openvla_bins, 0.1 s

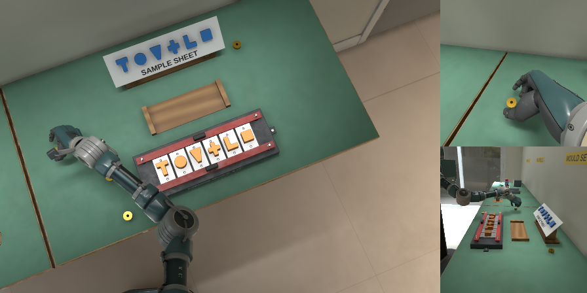R -519 6 1490, -57 42 70, -35 -90 26, 32, tips 15 14 125, 15 79 126, 6 44 74, -10 40 66, -21 39 59. Base. Camera 1485, 0 -27 -96

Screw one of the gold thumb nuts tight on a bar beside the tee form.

128 128 128 128 128 128 87 128 128 128 128 128 128 128 128 128 128 128 128 128 128 128 128 128 128
